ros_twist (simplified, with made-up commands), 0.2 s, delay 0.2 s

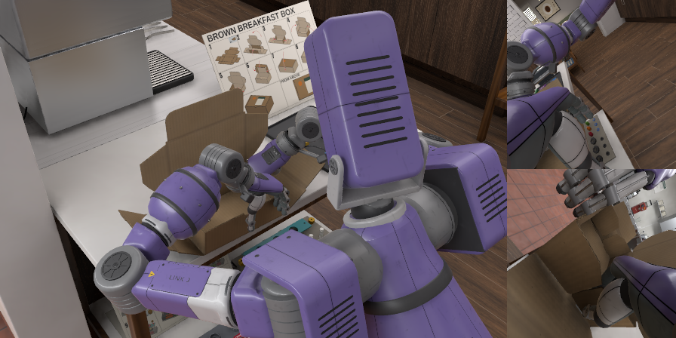R 562 -113 885, 47 1 -88, -1 100 0, 0, tips 16 40 123, 21 53 125, 4 52 124, -12 50 120. L 410 -26 929, 0 -1 -100, 0 100 -1, 78, tips 15 0 124, 21 -93 126, 4 -93 125, -11 -94 122. Base. Camera -320 569 1783, 63 -48 -60, -62 -79 -2

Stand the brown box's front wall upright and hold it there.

right_twist: {linear: {x: 0.000, y: 0.001, z: -0.003}, angular: {x: -0.02, y: -0.71, z: -0.08}}
right_gripper: {position: 0.000}
right_thumb: {thumb_x: 0.000, thumb_y: 0.000, thumb_z: 0.000}
right_index: {index_x: 0.000, index_y: 0.000, index_z: 0.000}
right_middle: {middle_x: 0.000, middle_y: 0.000, middle_z: 0.000}
right_ring: {ring_x: 0.000, ring_y: 0.000, ring_z: 0.000}
left_twist: {linear: {x: 0.003, y: 0.002, z: 0.001}, angular: {x: 0.01, y: -0.01, z: 0.01}}
left_gripper: {position: 0.078}
left_thumb: {thumb_x: 0.000, thumb_y: 0.000, thumb_z: 0.000}
left_index: {index_x: 0.000, index_y: 0.000, index_z: 0.000}
left_middle: {middle_x: 0.000, middle_y: 0.000, middle_z: 0.000}
left_ring: {ring_x: 0.000, ring_y: 0.000, ring_z: 0.000}
cmd_vel: {linear: {x: 0.000, y: 0.000}, angular: {z: 0.00}}
